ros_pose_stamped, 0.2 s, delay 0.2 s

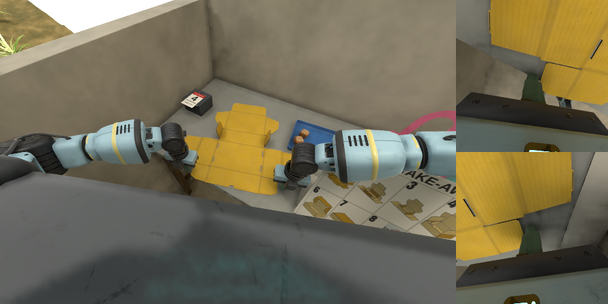R 390 -166 12, -1 -1 -100, -7 -100 1, 0. L 405 230 12, 0 -1 -100, -7 -100 1, 0. Base. Camera 133 12 587, 55 9 -83, 16 -99 0
right_pose: {position: {x: 0.3895, y: -0.1662, z: 0.0121}, orientation: {x: 0.999, y: -0.034, z: -0.004, w: 0.003}}
right_gripper: {position: 0.0000}
left_pose: {position: {x: 0.4052, y: 0.2303, z: 0.0120}, orientation: {x: 0.999, y: -0.034, z: 0.001, w: 0.004}}
left_gripper: {position: 0.0000}
base: {forward: 0.0000, left: 0.0000, turn_left: 0.000}

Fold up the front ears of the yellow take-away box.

right_pose: {position: {x: 0.3898, y: -0.1558, z: 0.0111}, orientation: {x: 0.999, y: -0.034, z: -0.004, w: 0.003}}
left_pose: {position: {x: 0.4049, y: 0.2199, z: 0.0110}, orientation: {x: 0.999, y: -0.034, z: -0.001, w: 0.004}}
left_gripper: {position: 0.0004}
